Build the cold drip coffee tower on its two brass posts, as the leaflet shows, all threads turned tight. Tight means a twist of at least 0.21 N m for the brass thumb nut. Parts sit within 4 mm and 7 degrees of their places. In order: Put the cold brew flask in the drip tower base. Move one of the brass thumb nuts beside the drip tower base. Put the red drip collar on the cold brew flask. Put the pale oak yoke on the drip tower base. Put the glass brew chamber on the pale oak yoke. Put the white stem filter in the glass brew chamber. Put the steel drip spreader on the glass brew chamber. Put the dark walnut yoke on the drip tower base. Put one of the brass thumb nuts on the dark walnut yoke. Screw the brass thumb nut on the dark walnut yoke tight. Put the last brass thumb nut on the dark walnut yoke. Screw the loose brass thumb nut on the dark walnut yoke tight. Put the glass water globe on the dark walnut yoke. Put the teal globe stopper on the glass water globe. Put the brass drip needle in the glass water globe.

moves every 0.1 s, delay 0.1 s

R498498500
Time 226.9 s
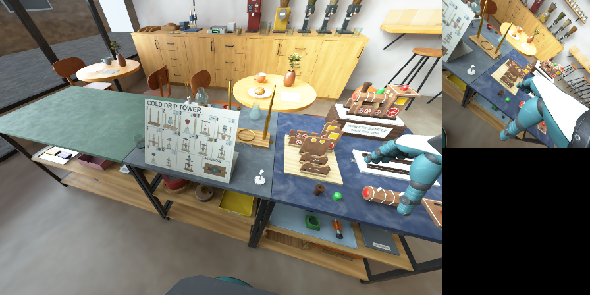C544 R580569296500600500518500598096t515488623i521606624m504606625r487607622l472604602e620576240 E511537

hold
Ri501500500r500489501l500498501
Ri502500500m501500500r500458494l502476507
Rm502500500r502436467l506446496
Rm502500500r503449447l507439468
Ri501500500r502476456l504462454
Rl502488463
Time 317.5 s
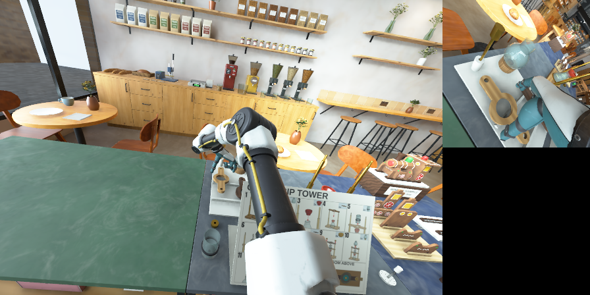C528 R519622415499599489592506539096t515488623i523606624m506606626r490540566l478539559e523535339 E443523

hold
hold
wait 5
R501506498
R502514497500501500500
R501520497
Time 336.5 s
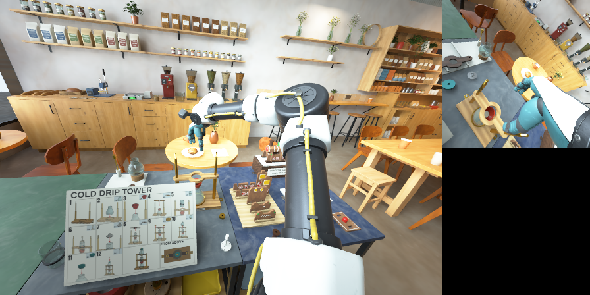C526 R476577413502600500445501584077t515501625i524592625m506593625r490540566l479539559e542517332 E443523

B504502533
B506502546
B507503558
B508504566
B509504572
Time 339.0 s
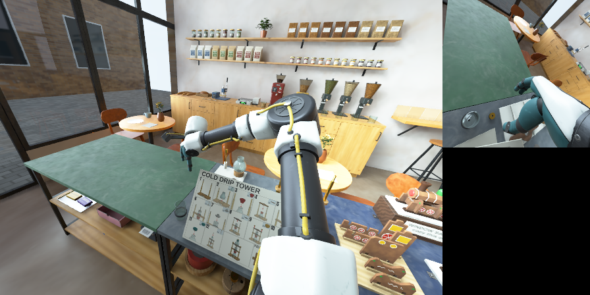C526 R466599402501600500459501591077t515501625i524592625m506593625r490540566l479539559e541523335 E443523

R490548478500510501500
R492548478501509501500
R495546478501508501500
R497542480500508501500
R499533486500507501500
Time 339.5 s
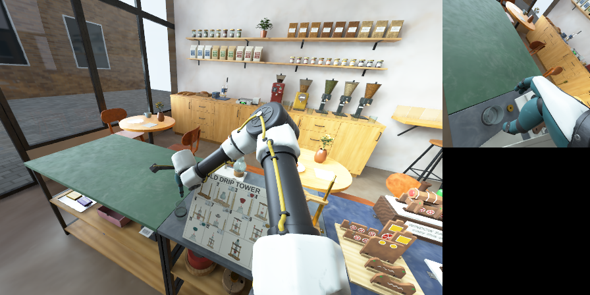C526 R462624391501600500473500596077t515501625i524592625m506593625r490540566l479539559e532529340 E443523

R499524492500505501500
R500512496
hold
R501498499
hold
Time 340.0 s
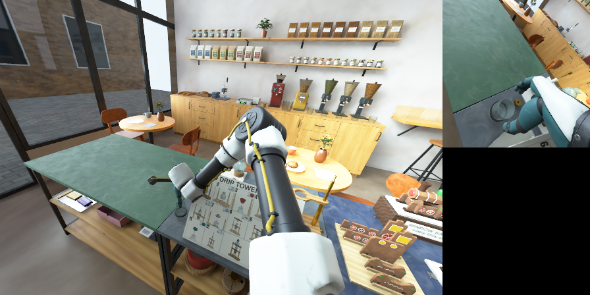C526 R461633389500600500479500598077t515501625i524592625m506593625r490540566l479539559e525532341 E443523

hold
hold
R499498499
R498497500
hold
R500498499
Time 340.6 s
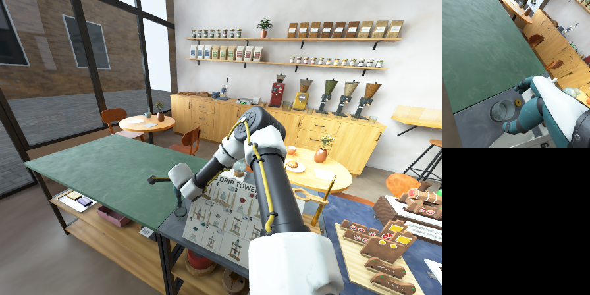C526 R461633389500600500479500598077t515501625i524592625m506593625r490540566l479539559e525532341 E443523

hold
hold
R501506498
R501515497
R501521497
R501521498t500505500i500493500m500494500
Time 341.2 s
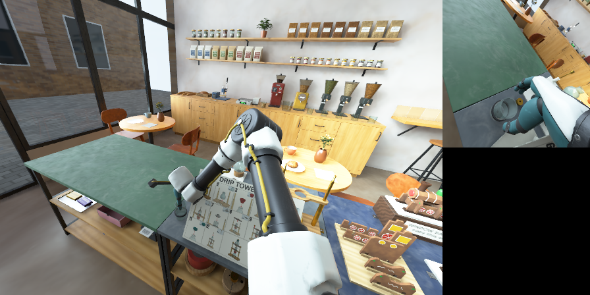C526 R461638389500600500479500598077t515501625i524592625m506593625r490540566l479539559e523533342 E443523

R501518498500500500500t500511500i500487500m500488500
R501513499i500487500m500488500
R500506499t500510500i500487500m500488500
Rt500510500i500495500m500490500
Rt500509500i500495500m500495500
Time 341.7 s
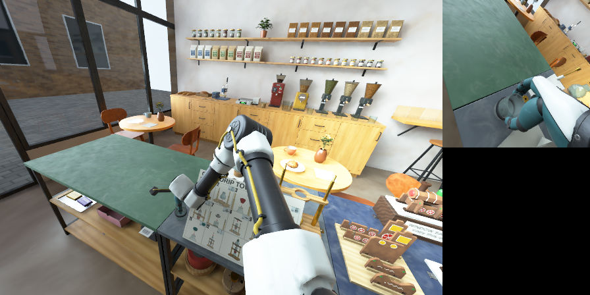C526 R461646389500600500479500598049t515513625i524576625m506578625r490540566l479539559e518537343 E443523

Rt500499500i500499500m500500499
Rt501504499i500495500m500497499r500500499l500500499
R501499499t501511498i499492499m500493498r500500497l500500497
Rt501517497i499491498m500492498
Rr500500497
Rt501519497i499490498m500491498r500500497l501500498
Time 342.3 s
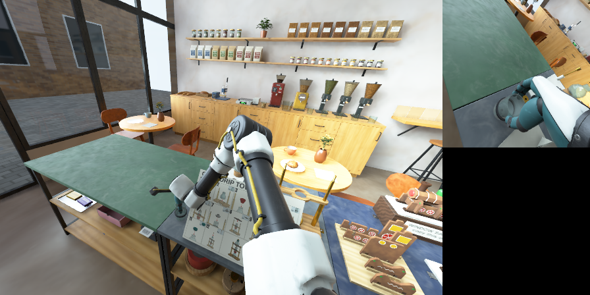C526 R461646389500600500479500598045t515515624i524575625m506575625r490540564l479540557e518537343 E443523

Rt501518497r500500497l501501498
R500497499r500500497l500501498
R500489498r500500497l500500498
R500479500
R498469507500499500500r500501497l500500498
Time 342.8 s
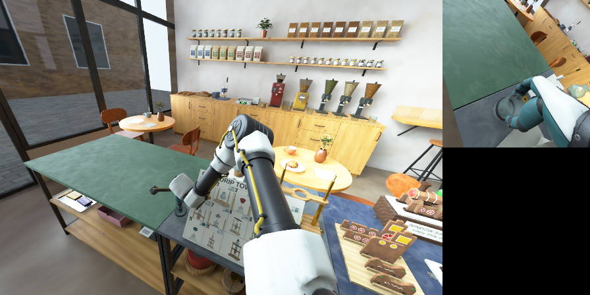C526 R461644388500600500479500598045t515515624i524575625m507574625r491540559l479540554e519537343 E443523

R496463514500498500500
R496458522500497500500
R498455527500497500500r499501499l500501499
R501452528500497500500
R505450525501497499500
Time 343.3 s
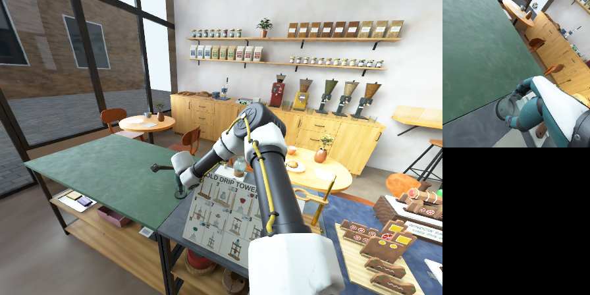C526 R460624399500600499475500597045t515515624i524575625m507574625r490541557l478541552e524529340 E443523

R508449523501497499500r500502499l500501499
R510449520500497500500
R511448519500498500500
R513448518501498500500
R513450517501498499500
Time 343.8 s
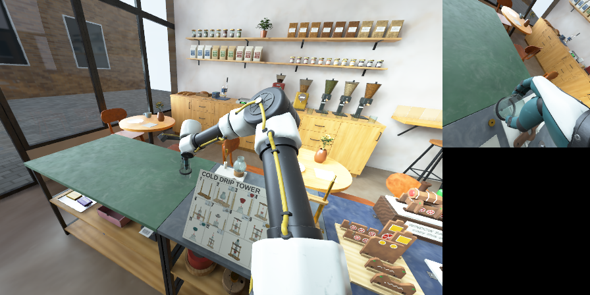C526 R464599411500600500471500596045t515515624i524575625m507574625r490543556l478542551e528521336 E443523

R513448517500498499500
R511450517
R509455516500499500500
R507464513
R506473510
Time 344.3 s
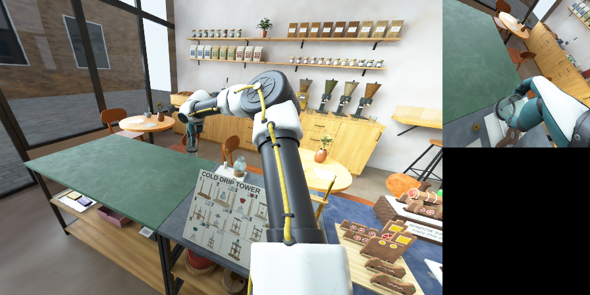C526 R470575421500600500468500595045t515515624i524575625m507574625r490543556l478542551e525513331 E443523

R503484505
hold
hold
R501499497501499500500
hold
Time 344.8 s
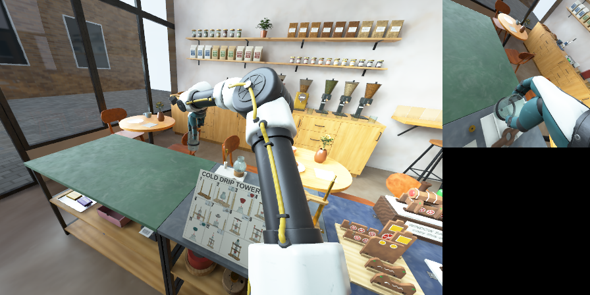C526 R471569424500600500468500595045t515515624i524575625m507574625r490543556l478542551e521512330 E443523

R501498497500500500500
hold
hold
hold
R501498498
B498500501
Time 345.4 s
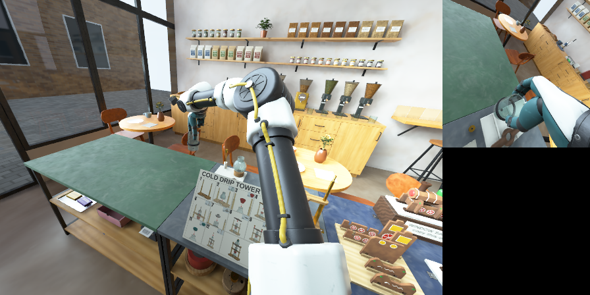C526 R471570424500600500468500595045t515515624i524575625m507574625r490543556l478542551e521512330 E443523

B493499501
B485497500
B476496500
B467495500
B459493500
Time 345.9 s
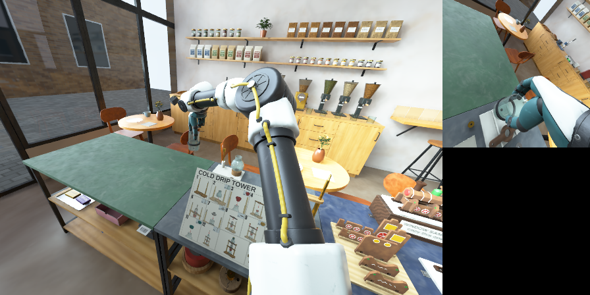C526 R472570423500600500468500595045t515515624i524575625m507574625r490543556l478542551e522512330 E443523

B453492500
B447491500
B442490500
B437489501
B434489501
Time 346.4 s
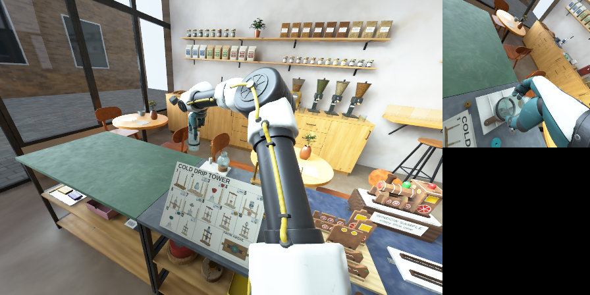C526 R472570424500600500468500595045t515515624i524575625m507574625r490543556l478542551e519512331 E443523

B431488500
B430488500
B428488500
B429488500
B432488500
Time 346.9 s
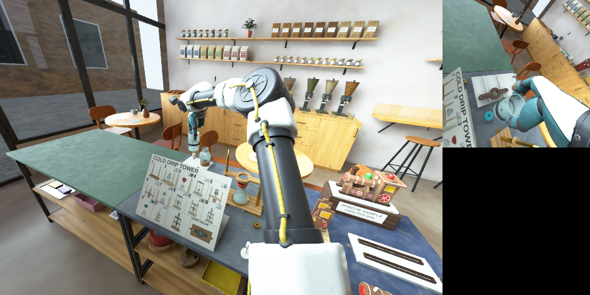C526 R471570424500600500468500595045t515515624i524575625m507574625r490543556l478542551e518512332 E443523

B435489500
B439490500
B441490501
B447491501
B453492500
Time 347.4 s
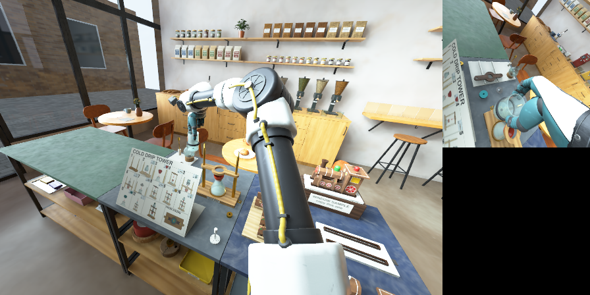C526 R471570424500600500468500595045t515515624i524575625m507574625r490543556l478542551e518512332 E443523

B462493500
B469495500
B477496500
B485498500
B493499500
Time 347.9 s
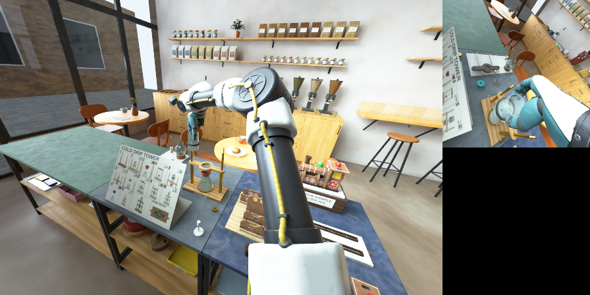C526 R471569424500600500468500595045t515515624i524575625m507574625r490543556l478542551e519512331 E443523

hold
hold
hold
hold
hold
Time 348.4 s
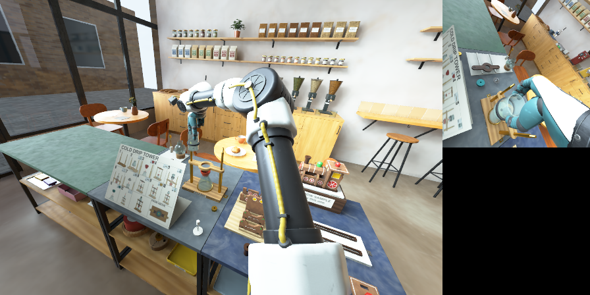C526 R471570424500600500468500595045t515515624i524575625m507574625r490543556l478542551e521512330 E443523

hold
hold
hold
R504505502500501500500
R508513506500502500500
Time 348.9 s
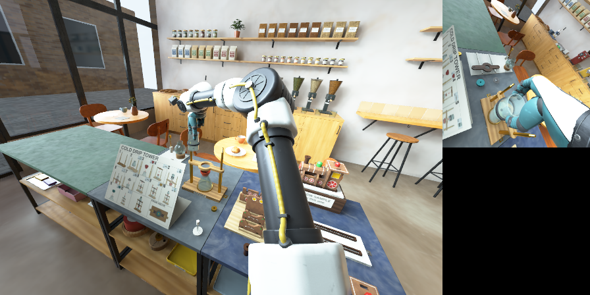C526 R471570424500600500468500595045t515515624i524575625m507574625r490543556l478542551e521512330 E443523

R512522512500503500500
R515527516501503500500
R518532520501504500500
R520535522500505500500
R520534521500505500500
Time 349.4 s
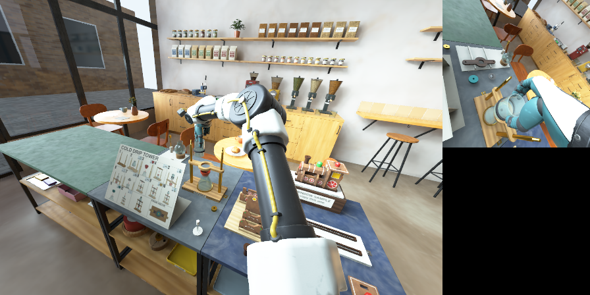C526 R478584433500600500474500596045t515515624i524575625m507574625r490543556l478542551e520520335 E443523

R517531518501504500500
R512525511501503500500
R507518505501502500500
R503508500
hold
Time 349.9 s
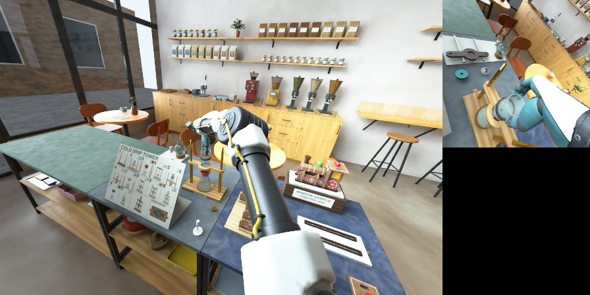C526 R485599441500600500479500598045t515515624i524575625m507574625r490543556l478542551e514532340 E443523

R501497496
R501498496
hold
hold
R501497496
R502497494
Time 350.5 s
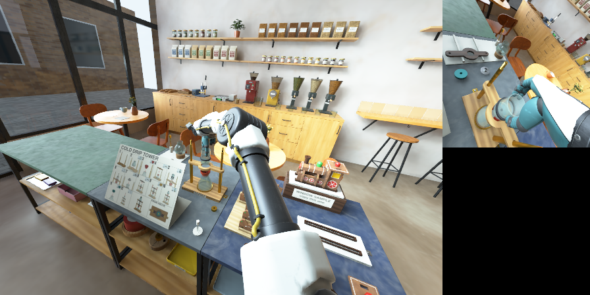C526 R485599441500600500479500598045t515515624i524575625m507574625r490543556l478542551e514533340 E443523

hold
R501498495
hold
hold
R501501497501501499500
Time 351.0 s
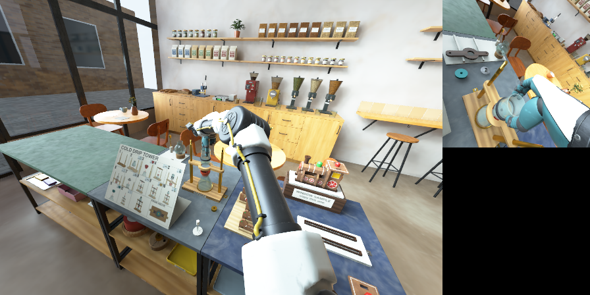C526 R485599440500600500479500598045t515515624i524575625m507574625r490543556l478542551e515532340 E443523

R502503497
R502505497501500499500
R501504497
R501504496
R501503496
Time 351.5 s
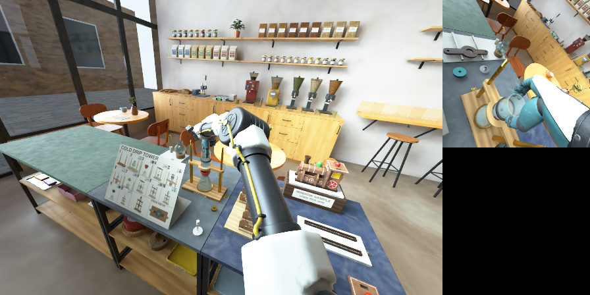C526 R485602441501600501480499598045t515515624i524575625m507574625r490543556l478542551e515533341 E443523

hold
hold
hold
hold
R501506496
R501513496t502518497i498489498m500492498
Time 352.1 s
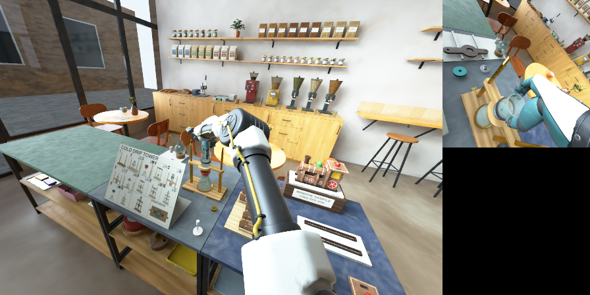C526 R485603441501600501480499598045t515515624i524575625m507574625r490543556l478542551e515533341 E443523

R501515496
R500511497t501514498i499492499m500494499
R500505496t500505500i500497500m500498500
Rt500499500i500501500m500501500
Rt500497500i500503500m500503500
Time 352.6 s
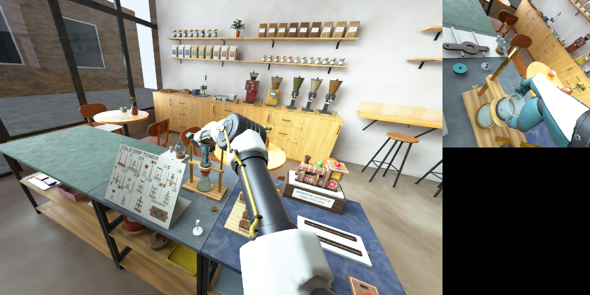C526 R485610441501600502480499598046t515514624i524575625m507575625r490543556l478542551e514536342 E443523

Rt500495500i500505500m500505500
Rt500490500i500513500m500513500r500498504l500498503
Rt500494500i500511500m500511500r500499504l500499503
Ri500506500m500507500r500498507l501498506
Rr500500504l501499503
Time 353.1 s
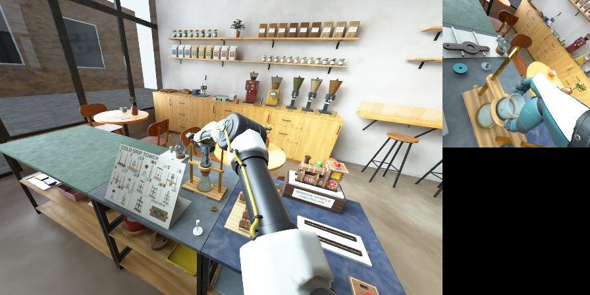C526 R485610441501600501480499598066t515505624i524587625m507587625r490542559l478541553e514536342 E443523

Rr500500504
Rr500500502l500500502
Rr500500502
R501497497r500500502
Rr500499502l500500502
hold
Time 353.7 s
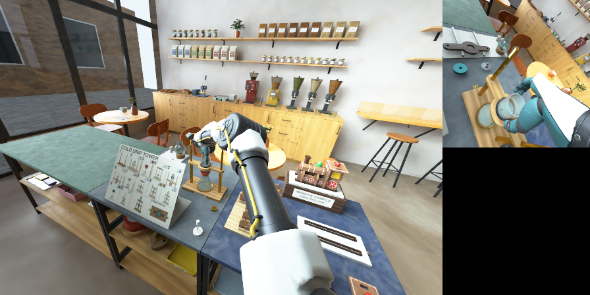C526 R485610441501600501480499598068t515505624i524588625m507588625r490541565l478540558e514536342 E443523

R501498496
Rl501499501
hold
R501496496
R501488496
R501479495t500506500i500494500m500494500
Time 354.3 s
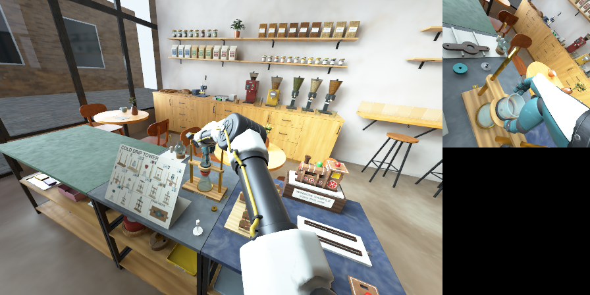C526 R485609441501600501480499598068t515505624i524588625m507588625r490540566l479539560e514536342 E443523

R500473492500503500500t500512500i500488500m500488500
R499472486500506500500t500512500i500488500m500488500
R497478477500508500500t500501500i499500500m500499500
R496485469500509500500t500505499i499498499m500498499r500500499l500500499
R494493461500511500500t500503500i500497500m500496500r499500500
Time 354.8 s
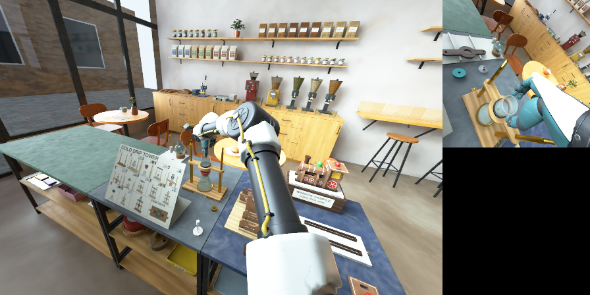C526 R484598436502600501487499599046t515516624i524577626m507577625r490540566l479539560e522528339 E443523

R493500453500513500500m500495500r499500500
R492508448500514501500t500502500i500499500m500499500
R493515446500515501500t500510499i500496499m500496499r500501498l500501499
R495521448499515501500t500502500i500498500m500498500r501500500l500501500
R498526451499515500500t500507499i500495500m500495499r501500499l500500499
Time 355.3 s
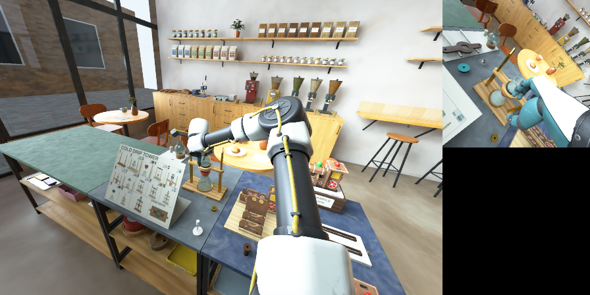C526 R480600413501600502510498599038t515521624i523574625m507574625r489540566l479539559e538525337 E443523

R501531453499515500500t500496501i500501501m500501501r500500501l500500501
R504534455499514500500i500502500
R506534455499514500500
R507534455499514500500
R507531456499514500500
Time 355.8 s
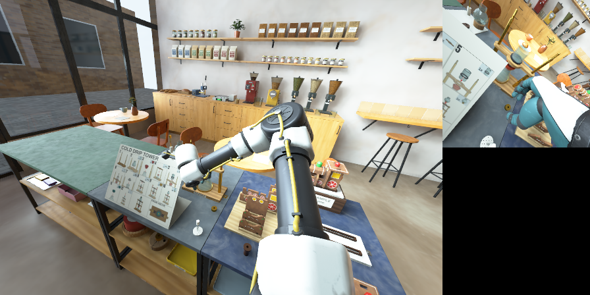C526 R481617389500600501535499594037t515521625i524573625m507573626r490540566l478539559e539528338 E443523

R507529458499513500500
R506525464500511500500
R504521475500509501500
R502515486499506501500
R501507494
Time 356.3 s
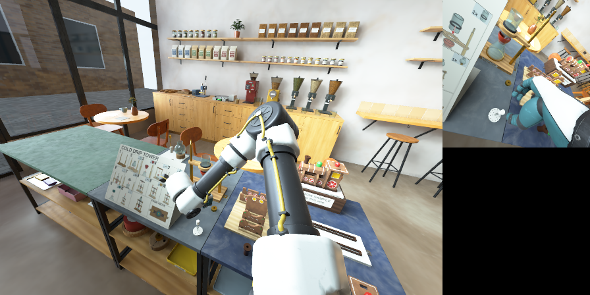C526 R484632370500600501554499584038t515521625i524573625m507573626r490540566l478539560e530529340 E443523

hold
hold
hold
hold
hold
R499498500
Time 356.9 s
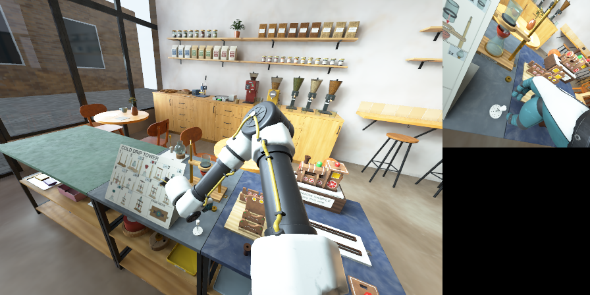C526 R485634369500600500556500583038t515521625i524573625m507573626r490540566l478539560e528529340 E443523

R499498501
hold
hold
R500499499
R500506499501500499500
R500514499
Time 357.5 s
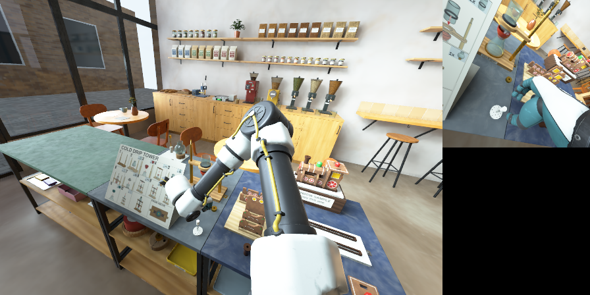C526 R484634370500600500556501583038t515521625i524573625m507573626r490540566l478539560e528528340 E443523

R499521499
R499522499t500507499i500496500m500494499
R500518498
R500512498t500506500i500496500m500494500
R500505498t500503500i500496500m500496500
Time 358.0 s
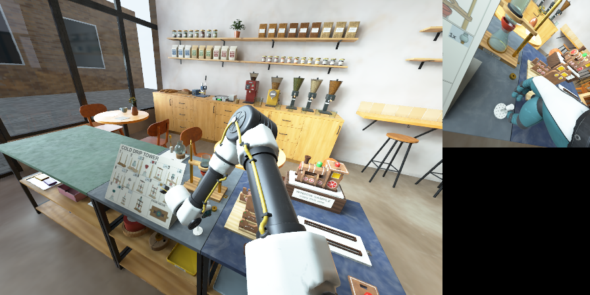C526 R484644370501600500556499583030t515525624i524571625m507569625r490540566l478540560e519532341 E443523

R501501499t500503500i500496500m500496500
Rt500504500i500496500m500495500
Ri500496500m500495500
Rt500503500i500496500m500495500
Rt499504500i500496500m500495500
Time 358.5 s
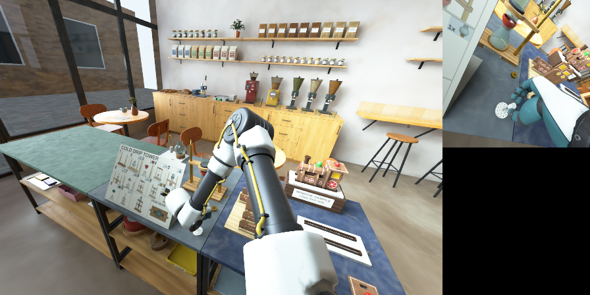C526 R484646370501600500556499583018t516531624i524565625m507562625r490540566l478539560e518533341 E443523

Rt499504500i500495500m500495500
R500499499t500504500i500495500m500495500
Rt500499500i500495500m500499500
Ri500495500
Ri500495500
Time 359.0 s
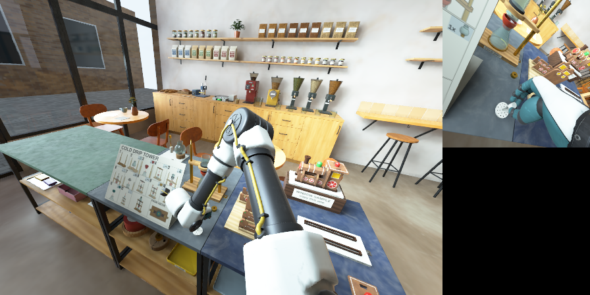C526 R484646370501600500556499583009t515533625i524558625m507556626r490540566l478539560e518533341 E443523

Ri500495500m500501500
R500492498t500506499i499499499m500498499
R500483498500499500500t501511497i499498498m499495498r500500498l501500498
R501472505500497500500t501510498m499496499r500500497
R502464515500494500500t501509497i499496498m500495498l501500497
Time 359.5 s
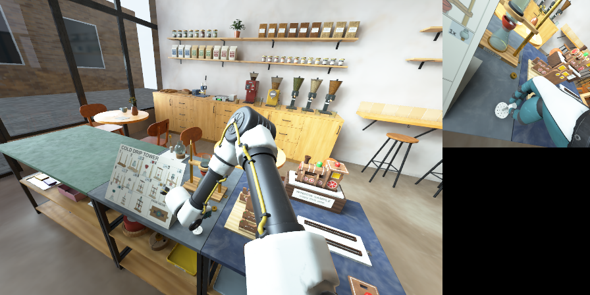C526 R484644370500600500556499583007t515533624i524555625m506556625r490540566l478539559e520532341 E443523

R503460526500491500500t501509497i499495498r500500497
R503459534500488500500t501510497m500494497r500500497l501500498
R503458538500487500500l501500498
R503457539501487500500r500500497l500500498
R502456537501487500500t501511496i499495498m499494497l500500498
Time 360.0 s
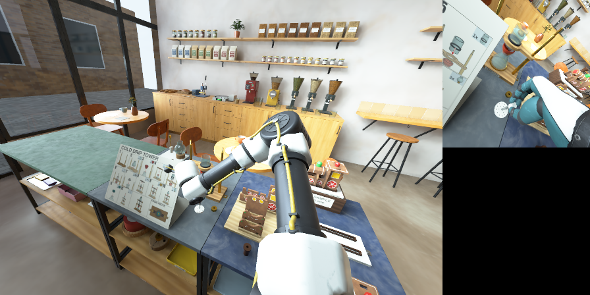C526 R485624384500600500541500591006t515535624i524555625m507556625r490540561l479540555e542534340 E443523

R501455537500487500500t501510497i499495499r500501497l500500498
R501455536500487500500l500501498
R500454537501487500500r500501498l500501498
R500456538501486500500r500501498
R500457540500486500500t500510497l500501499
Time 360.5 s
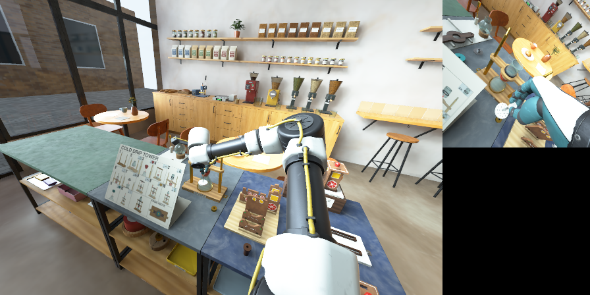C526 R486602404500600500518500598006t515535624i524555625m506556625r490541558l478540552e549532337 E443523

R500461542500486500500t500512496i498494497m500493497r500501499
R499466544501486500500t501514496r499502499
R499474542501487500500t501514495i498493497
R499484535501490500500
R500492530501492500500m500492496
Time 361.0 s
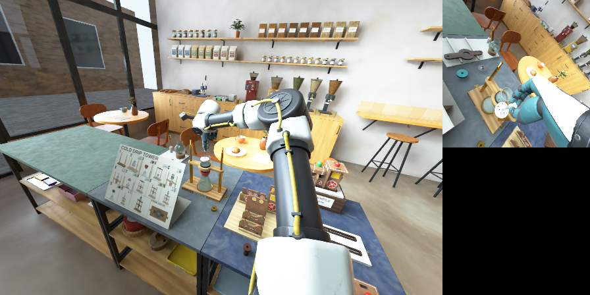C526 R485584427500600499494501600005t515535624i523555625m506556625r490543556l478541551e533521335 E443523

R500499525501493500500
R499506520501493500500
R499510512501494500500
R500506504
Rt500511497i499495498m499494497
